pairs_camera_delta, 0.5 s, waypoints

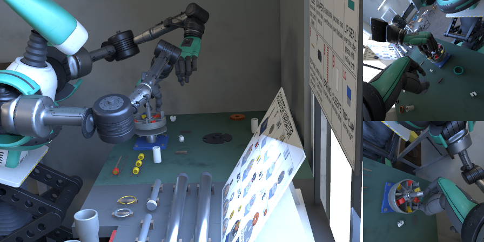R -86 -42 1748, 24 81 53, -82 -13 56, 7, tips 16 32 124, 16 62 125, 7 45 63, -10 43 56, -22 41 51. L 9 -131 1806, 8 95 32, 41 -32 85, 9, tips 15 -30 125, 15 -64 126, 6 -44 74, -10 -41 65, -21 -39 59. Base. Camera 626, -7 -94 -32

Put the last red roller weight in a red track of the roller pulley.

R: position x=+28 y=-66 z=-82 rotation rx=-2.9 ry=+10.4 rz=+7.3 grip=-1 thumb thumb_x=-2 thumb_y=-1 thumb_z=+0 index index_x=-1 index_y=+0 index_z=+0 middle middle_x=+0 middle_y=-2 middle_z=+7 ring ring_x=+0 ring_y=-2 ring_z=+7 little little_x=+1 little_y=-3 little_z=+6 | L: position x=+0 y=+0 z=+0 grip=-1 thumb thumb_x=+0 thumb_y=+0 thumb_z=+0 index index_x=+0 index_y=+0 index_z=+0 middle middle_x=+0 middle_y=+0 middle_z=+0 little little_x=+0 little_y=+0 little_z=+0 | base forward=+0 left=+0 turn_left=+0.0
